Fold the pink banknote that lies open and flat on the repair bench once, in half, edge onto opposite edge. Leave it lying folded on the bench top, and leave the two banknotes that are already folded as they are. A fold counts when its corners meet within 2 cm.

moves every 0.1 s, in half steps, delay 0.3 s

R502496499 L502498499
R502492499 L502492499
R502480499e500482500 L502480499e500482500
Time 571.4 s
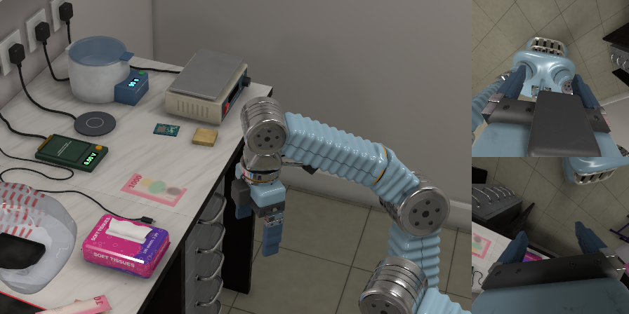C538 R517734504500600500543500410094e586716509 L556736419500600500457500590094e618716388

R502464499e504464499 L502464499e502464499
R504450499e500456500 L504452499e500456500
R502444499e496458493 L502446499e495460504
R502446499e496456493 L502448499e495458504
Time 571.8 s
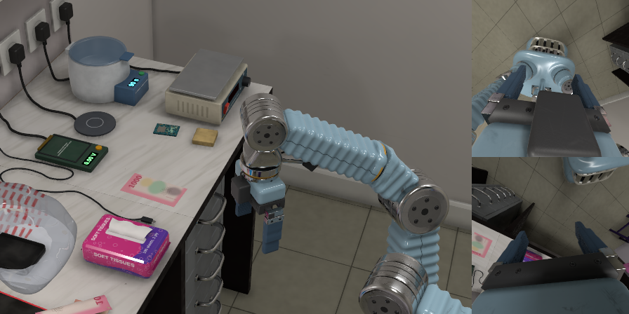C538 R517731505500600500543500410094e585715509 L555733419500600500457500590094e618715388

R502452499e501456502 L502452499e500456500
R504452499e501456502 L502452499e500456500
R502452499e500456500 L502452499e500456500
R502460499e502458506 L502460499e503456497
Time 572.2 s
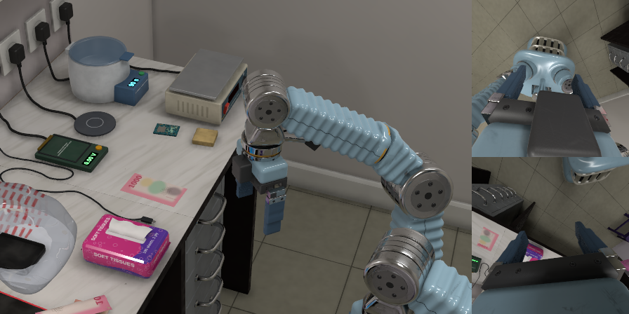C538 R517719505500600500543500410094e585703509 L556721419500600500457500590094e618703389

R502474499e505466505 L502476499e507464494
L504490499
hold
L502496499
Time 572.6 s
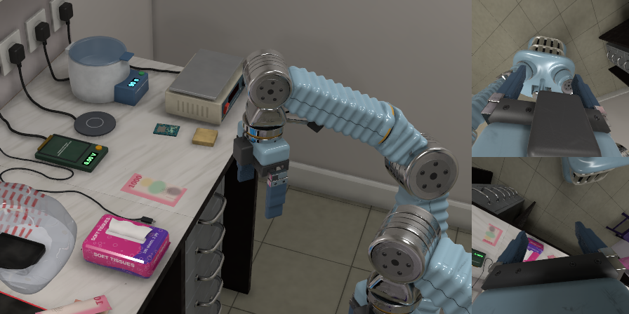C538 R517711505500600500543500410094e585694509 L555714419500600500457500590094e618693388

hold
hold
R486496518501492502500e487500497
R470496542502484501500e472502497
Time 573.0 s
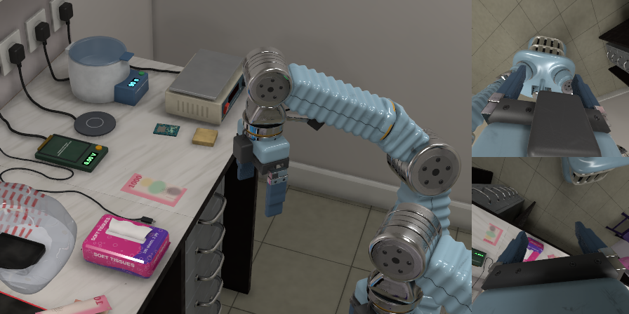C538 R517711505500600500543500410094e586693509 L555714419500600500457500590094e618693388

R456504560502480501500e458506507
R448516568503478503500
R445526571503478503500
R445534571503478503500
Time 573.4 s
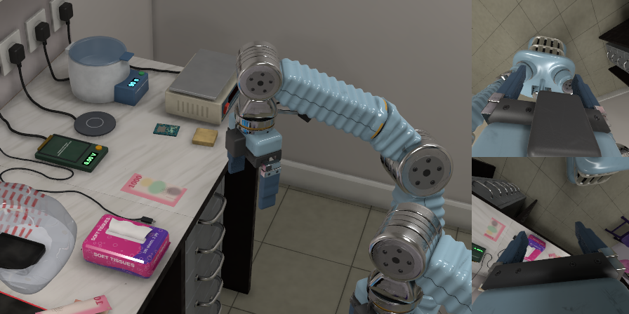C538 R513711511500600501550501413094e582694509 L555714419500600500457500590094e618693388

R447540569503478503500
R448544568504478505500
R450548566504480505500
R451550563503482503500
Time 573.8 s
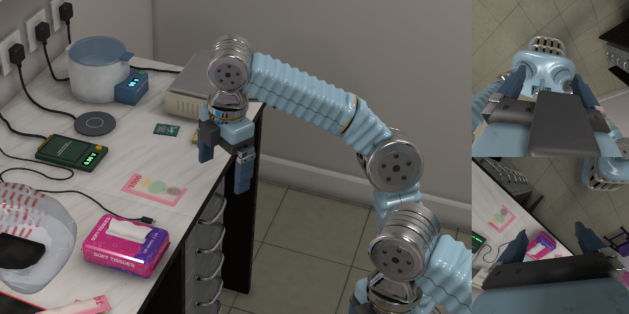C538 R501718526498600502564503423094e573697514 L555714419500600500457500590094e618693388

R451552561503480503500
R451554563503480503500
R453556563503480503500
R452558559504478505500
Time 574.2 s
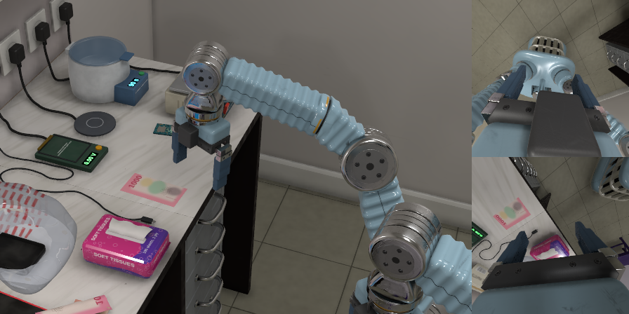C538 R490729541496600503575505434094e565701520 L555714419500600500457500590094e618693388

R452558559504476505500
R454554558503474503500
R461544548503478503500
R474530532503484503500
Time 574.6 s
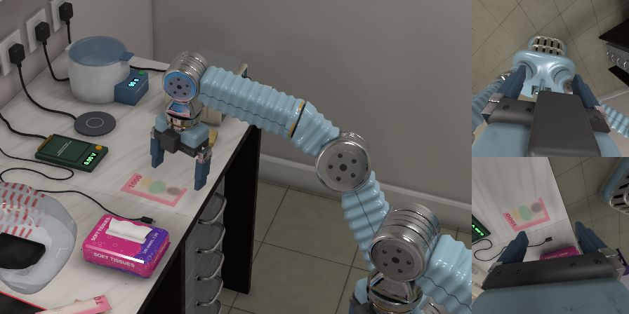C538 R478744556493600503586508449094e554710527 L555714419500600500457500590094e619693388

R486514518503492503500
hold
hold
hold
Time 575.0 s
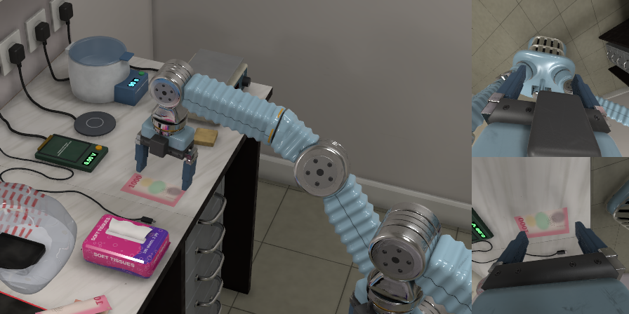C538 R472752564491599504591510460094e548716531 L555714419500600500457500590094e619693388

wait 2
R503494497
R503492497
hold
R502494499
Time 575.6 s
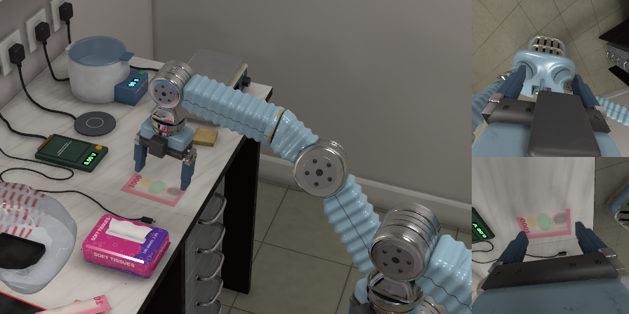C538 R472752564490599504591511460094e548716531 L555714419500600500457500590094e619693388

hold
hold
R485516506500498500500
R468534513
R475536509
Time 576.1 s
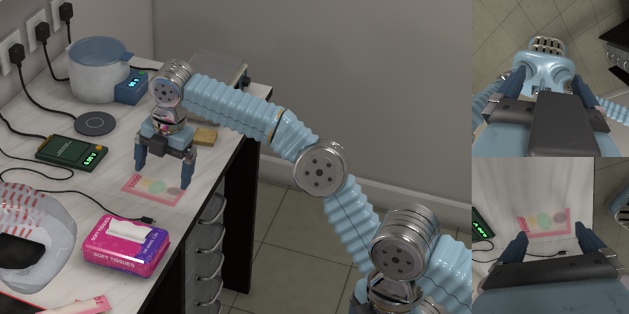C538 R472751564490599504591511460094e548716531 L555714419500600500457500590094e619693388

R495524504
R504514501
R502510499
R501504498
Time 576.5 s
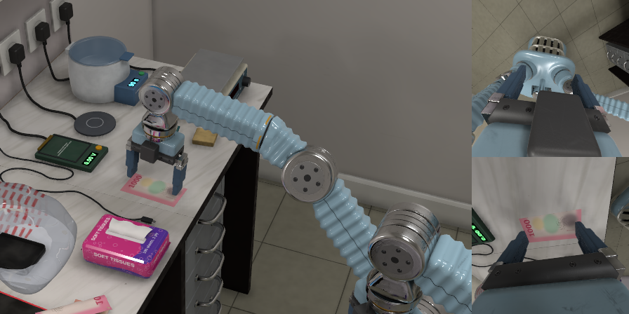C538 R467757566491599504591510461094e543721533 L555714419500600500457500590094e618693388

hold
hold
hold
R504506499499500496500
R507508496495500491500
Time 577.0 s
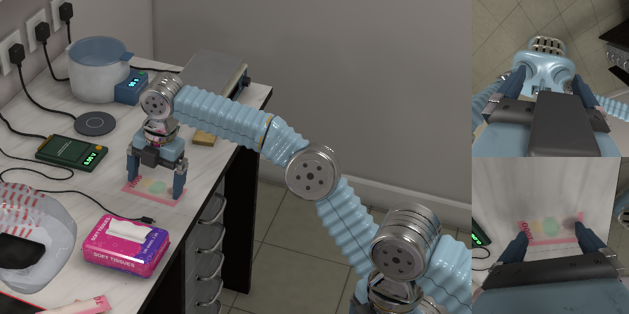C538 R467760566491600504591510461094e544720533 L555714419500600500457500590094e619693388

R509510495495500489500
R510508497495500491500
R508506498498500494500
hold
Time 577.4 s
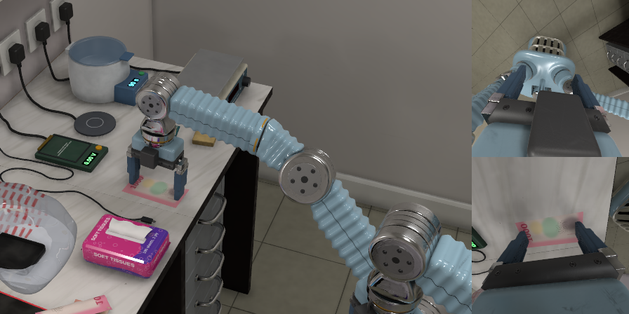C538 R469761565497600501592503460094e541723533 L555714419500600500457500590094e618693388

hold
hold
R500504500500500500490
R500504500500500500490
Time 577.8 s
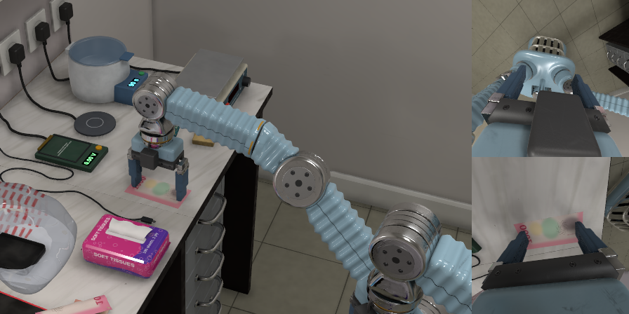C538 R469761565500600500592500460094e539724533 L555714419500600500457500590094e618693388

R502504499500500500490
R502504499500500500490
R500504500500498500490
R500504500500498500490
R500504500500500500490
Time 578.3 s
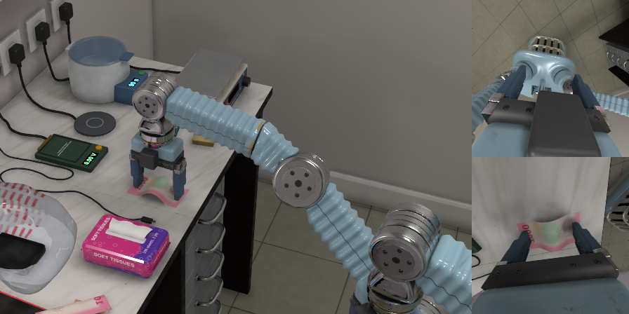C538 R469761565500600500592500460083e539724533 L555714419500600500457500590094e618693388

R502504499500500500490
hold
hold
R500496500
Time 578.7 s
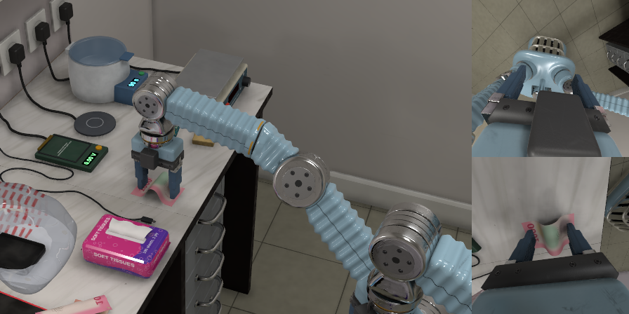C538 R469761565500600500592500461057e539724533 L555714419500600500457500590094e618693388

R500482500
R502476499
hold
hold
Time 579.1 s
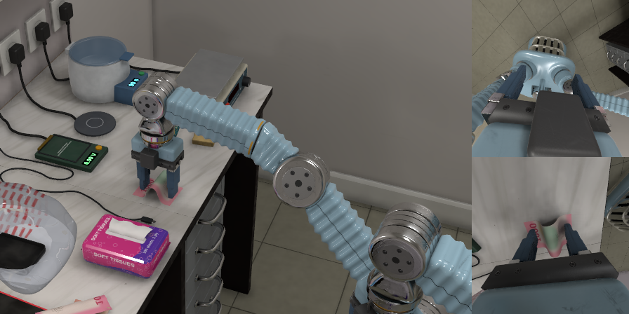C538 R469761565500600500592500461055e538725533 L555714419500600500457500590094e618693388

hold
hold
R502492499500500500490
R502488499500500500490
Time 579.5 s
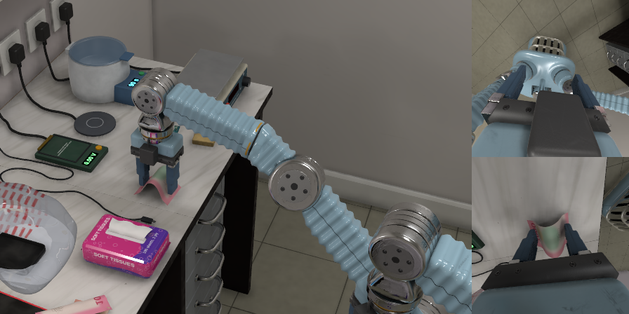C538 R469758565500600500592500461055e537726532 L555714419500600500457500590094e619693388

R502488499501500502490
R504490499501500502490
R504488499501500502490
R503490497501500504490
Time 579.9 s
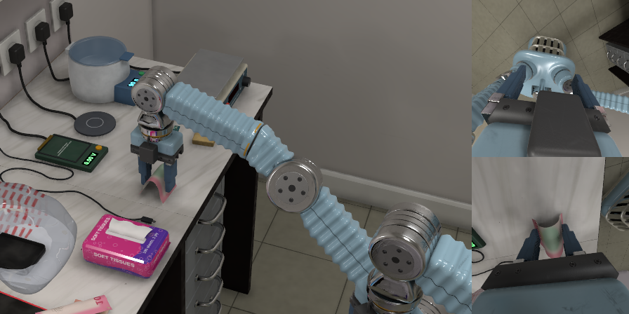C538 R469757565500600500592500461043e536727532 L555714419500600500457500590094e619693388

R504488499504500507490
R502486501506500513490
R498488501508500523492e560452508
R492490502512500530493
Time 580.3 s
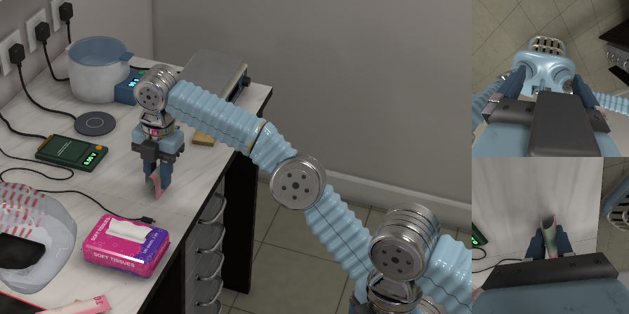C538 R469756565498600501592502461018e538725532 L555714419500600500457500590094e619693388

R488492503514500534500
R483494505514500536495
R478496510515500537500
R476496511515500537500
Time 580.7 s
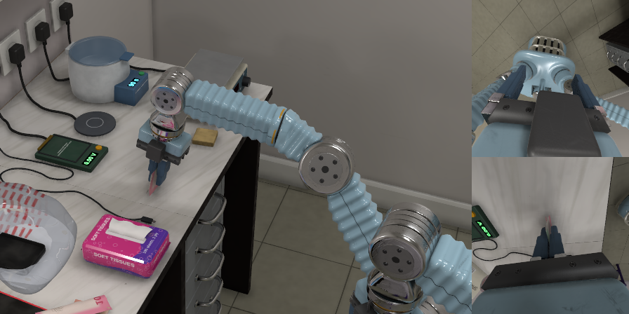C538 R468755566478597510589524462006e554712531 L555714419500600500457500590094e618693388

R478498510515500537500
R480498510514500536500
R486498508513500532500
R493498504511500526500
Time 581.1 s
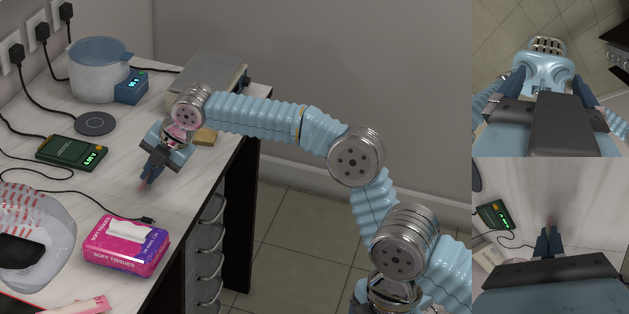C538 R463755568456588519581547466006e562706528 L555714419500600500457500590094e618693388

R498496501507500517500
hold
hold
hold
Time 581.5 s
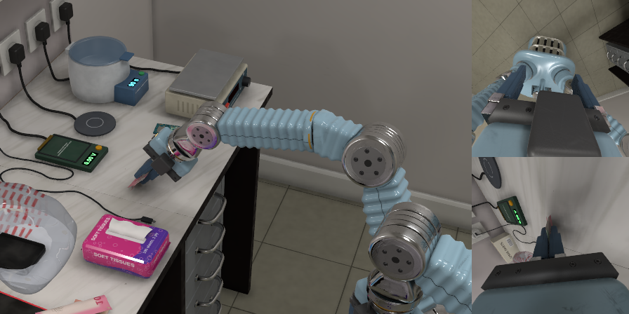C538 R460755569439574526568567471006e569701522 L555714419500600500457500590094e618693388

hold
R502496499500500500536
hold
hold
hold
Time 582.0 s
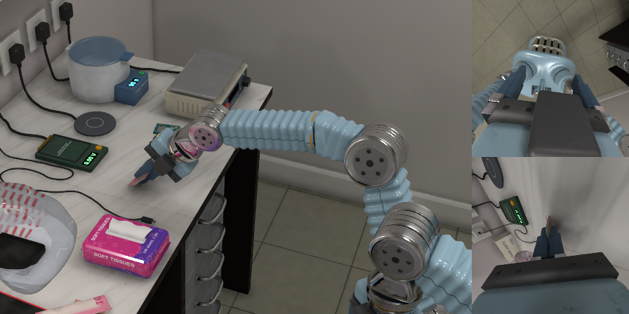C538 R460755569438574526568567471007e569701522 L555714419500600500457500590094e618693388

hold
hold
R505496496499500496500
R513498494493500483500
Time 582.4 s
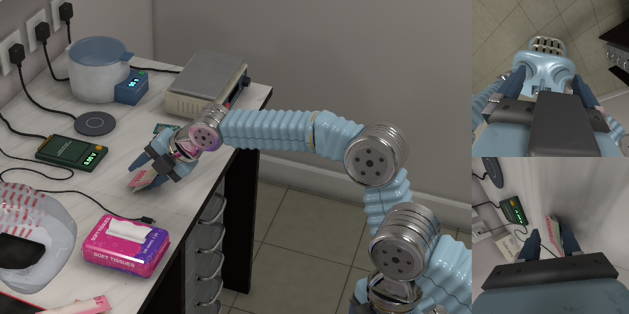C538 R460755569438574526568567471042e569701522 L555714419500600500457500590094e618693388

R522498490489500474500
R532498487487500468500
R537496485486500466500
R539494485486500466500
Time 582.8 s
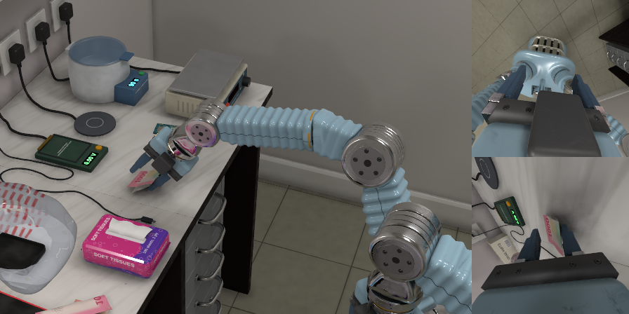C538 R462756568447582523575558468042e567702524 L555714419500600500457500590094e618693388

R539490483487500468500
R537484483488500472500
R530484488490500480500
R517488493495500489500
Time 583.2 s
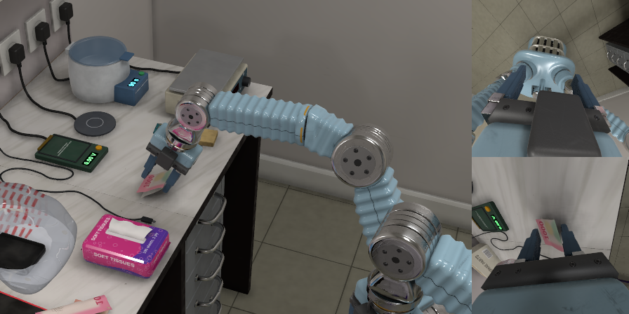C538 R470755565469594514586534463042e563705527 L555714419500600500457500590094e618693388

hold
hold
hold
hold
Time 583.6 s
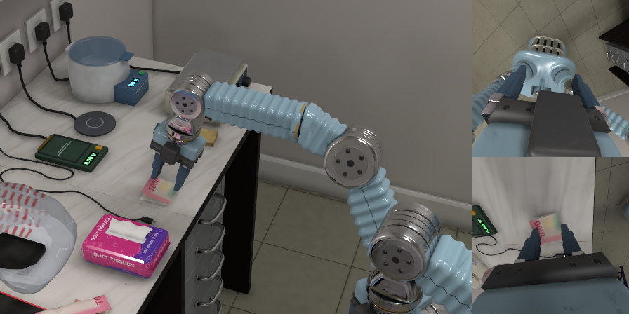C538 R474753563478597509589524462042e561707528 L555714419500600500457500590094e618693388

hold
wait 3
R492508517500492500500
R483518530500486500500
R488524524
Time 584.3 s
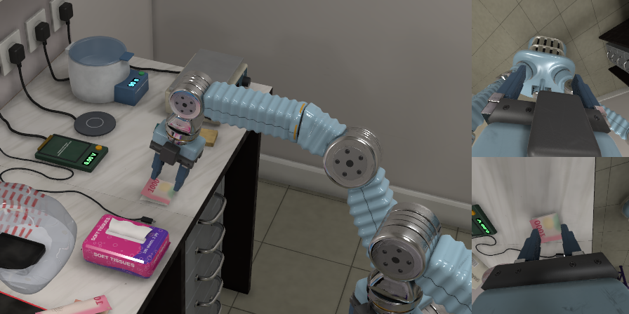C538 R474753563478597509589524462042e561707528 L555714419500600500457500590094e618693388

R498518507
R502514499
R502512499
R502508499
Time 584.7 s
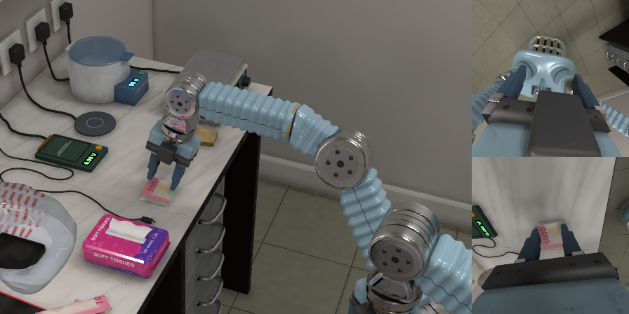C538 R471758568478597508592524467042e558710531 L555714419500600500457500590094e618693388

R502506499
R502490499
R501472496
R491472469
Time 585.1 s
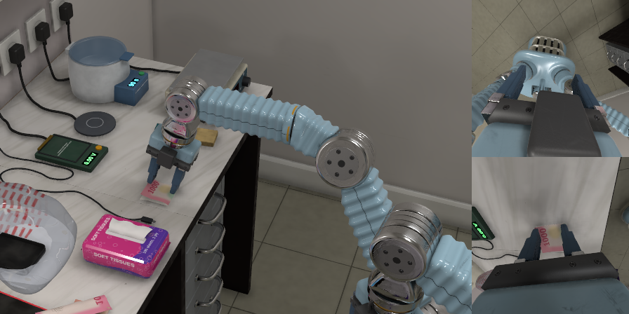C538 R471759567477597508591524468042e558710531 L556714419500600500457500590094e618693388

R484486444
R488506456
R495516481
R501518496
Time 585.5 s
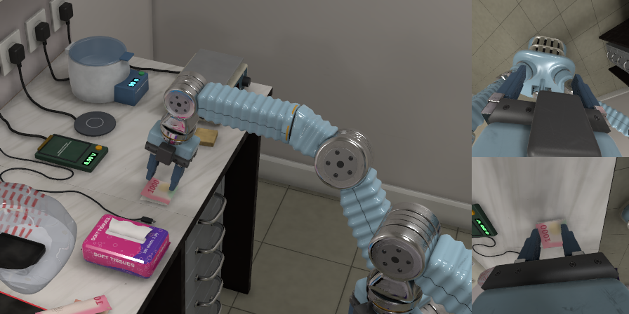C538 R470756563478597508592524467042e557709529 L555714419500600500457500590094e618693388

R502512499
R502508499
R502506499
R502488499
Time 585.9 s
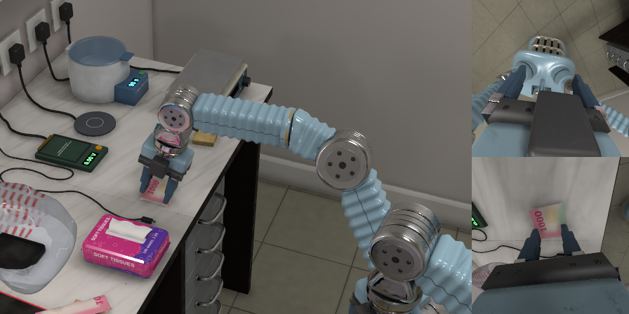C538 R468759559477597508591524467042e557709529 L555714419500600500457500590094e618693388

R502470499
R502470499
hold
hold
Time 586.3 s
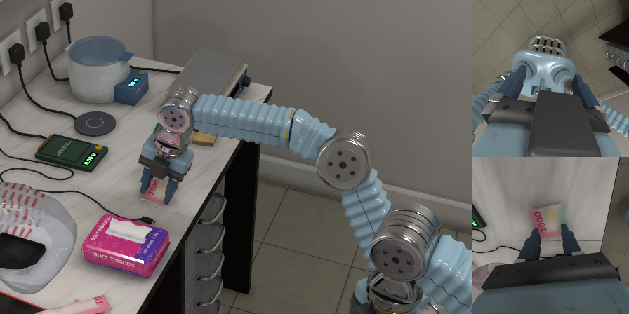C538 R468758559478597508592524467042e557709529 L555714419500600500457500590094e618693388

R502496499
hold
R504482499501500502540
R507458496501498502540
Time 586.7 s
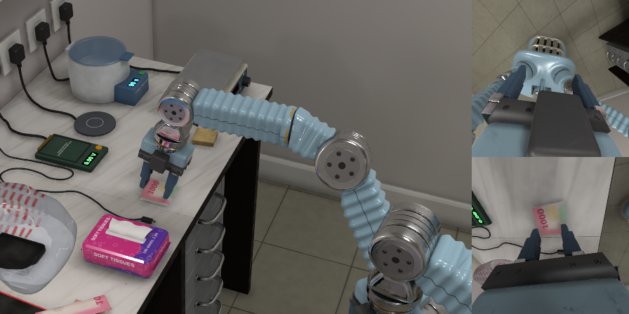C538 R468756559478597508592524467042e557709529 L555714419500600500457500590094e618693388

R518436489500498500540
R536424480499500496532
R550426471
R558444469499500496500
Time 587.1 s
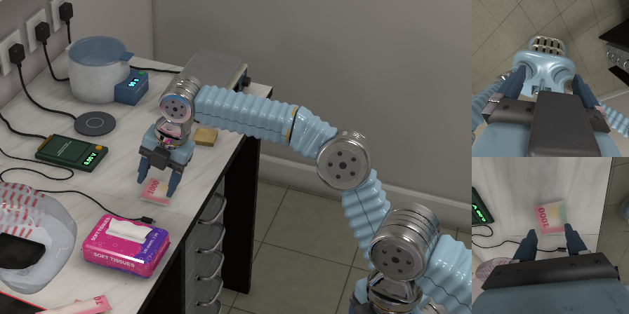C538 R469750559477597508592524468069e557708528 L555714419500600500457500590094e618693388

R551466475497500497500
R527484486
R507494496499500498500
hold
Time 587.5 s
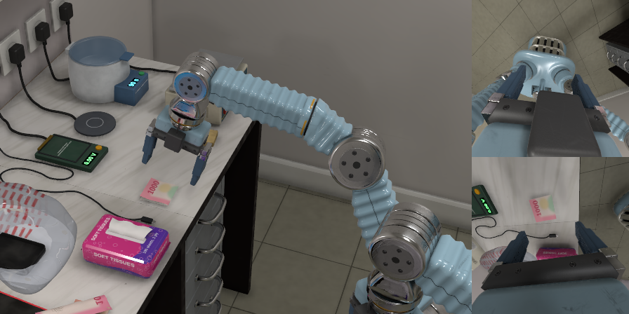C538 R478738553479597507592522468094e563703523 L555714419500600500457500590094e618693388

hold
hold
hold
hold
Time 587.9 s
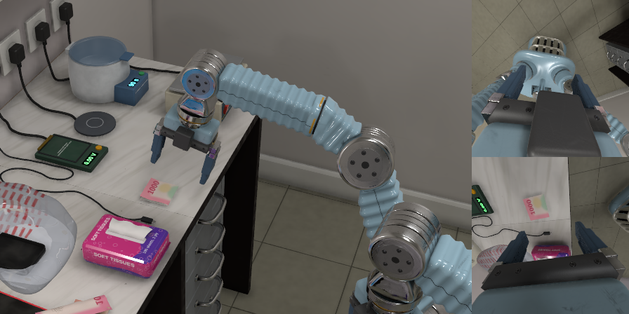C538 R481736552480598506592521468094e565702522 L555714419500600500457500590094e618693388

hold
hold
hold
hold
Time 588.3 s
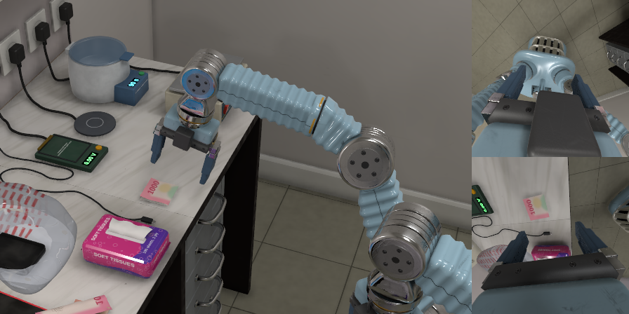C538 R481736552480598506592521468094e565702522 L555714419500600500457500590094e618693388

hold
hold
hold
hold
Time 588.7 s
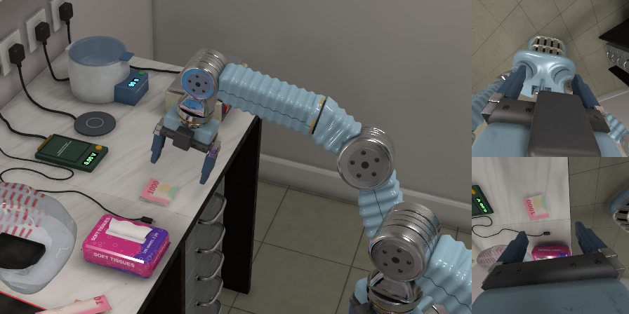C538 R481736552480598506592521468094e565702522 L555714419500600500457500590094e618693388

done
